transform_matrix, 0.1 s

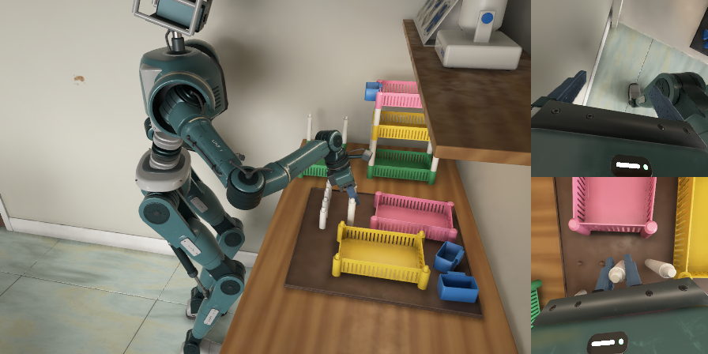R 538 -284 879, 42 -5 -90, -11 -99 0, 18. L 167 331 560, 35 -11 -93, -17 -98 5, 110. Base. Camera 223 -1310 1554, 4 87 -50, 100 -6 -2
right matrix: 0.900 -0.106 0.424 0.538 -0.095 -0.994 -0.046 -0.284 0.426 0.001 -0.905 0.879; gripper: 0.018
left matrix: 0.921 -0.168 0.351 0.167 -0.137 -0.984 -0.112 0.331 0.365 0.055 -0.930 0.560; gripper: 0.110
base: 0.000 0.000 0.000

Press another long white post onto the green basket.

right matrix: 0.905 -0.010 0.426 0.538 -0.009 -1.000 -0.005 -0.243 0.426 0.001 -0.905 0.897; gripper: 0.000
left matrix: 0.921 -0.168 0.351 0.167 -0.137 -0.984 -0.112 0.331 0.365 0.055 -0.929 0.560
